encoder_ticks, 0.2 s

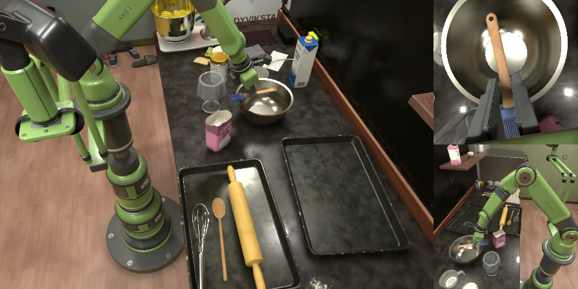R joints 9 40 108 28 15 129, 479 -45 878, 36 6 -93, 15 -99 -1, 18. Camera 122 -817 1591, 19 63 -76, 96 -28 1
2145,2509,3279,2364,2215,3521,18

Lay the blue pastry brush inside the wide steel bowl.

2130,2549,3194,2111,2324,3727,8
